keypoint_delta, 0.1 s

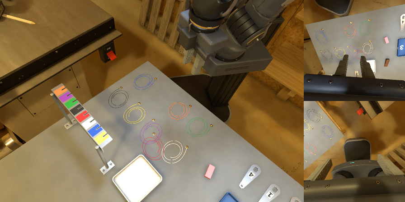R 14 328 734, 0 100 0, -18 0 98, 110. L 119 386 356, 1 100 0, 48 0 -88, 28. Camera 700, 4 84 53, 100 -5 0

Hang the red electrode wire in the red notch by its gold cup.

R500500500500500500500500500 L484539490500500517498500482
